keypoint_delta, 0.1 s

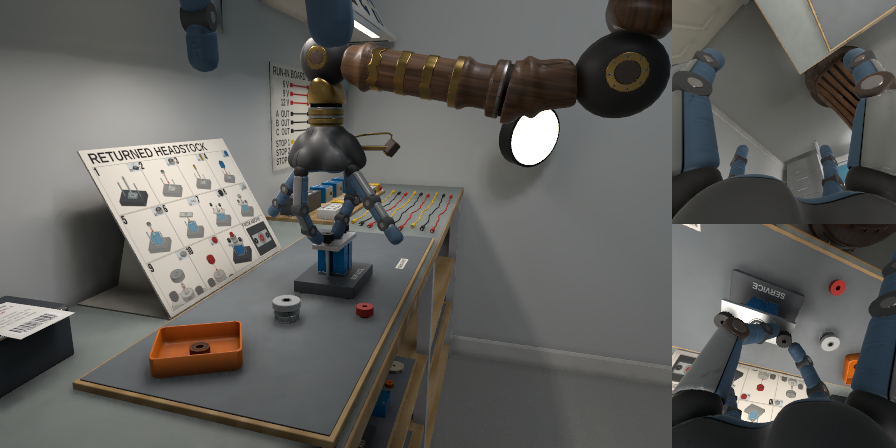R -15 198 788, 1 100 0, -69 0 -72, 27, tips 0 -23 179, 146 0 158, 0 23 179, -146 0 158. L -112 -47 249, 0 100 0, 15 0 99, 195, tips 0 110 179, 110 0 179, 0 -110 179, -110 0 179. Base. Camera 322, 0 23 97, 100 0 0

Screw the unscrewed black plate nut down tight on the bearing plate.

R500500500494500493507500506t500504500i500500500m500495500r499500500 L500500500500500500500500500 B500500500
